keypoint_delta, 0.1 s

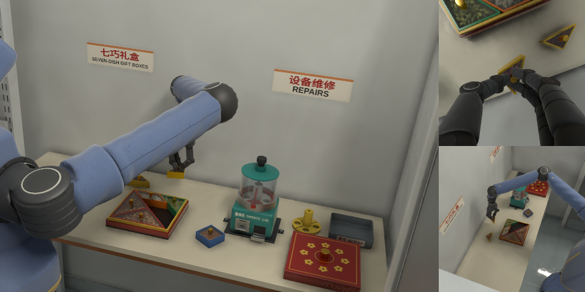R -97 893 1770, -8 99 8, -78 -11 62, 1, tips 0 -14 176, 15 9 178, -15 11 178. Base. Camera 1012, 3 41 91, 100 -8 0

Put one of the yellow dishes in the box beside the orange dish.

R478490448497500502511501503t500505498i500497499m500496499 B500500500
